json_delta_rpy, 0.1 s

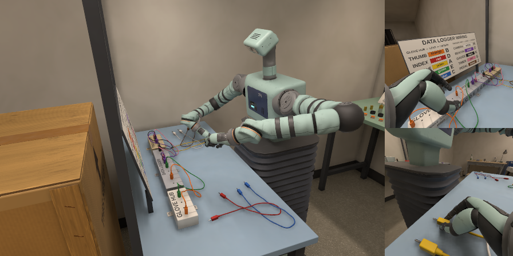R 254 -233 831, -65 -7 -76, -11 99 0, 0, tips 14 31 104, 13 51 105, 5 37 59. L 442 242 1059, 0 -64 -77, -95 25 -21, 17, tips 13 -19 104, 12 -60 105, 5 -36 63. Base. Camera 771 1085 1535, -26 -88 -40, -95 30 -5

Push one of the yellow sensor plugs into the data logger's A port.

{}
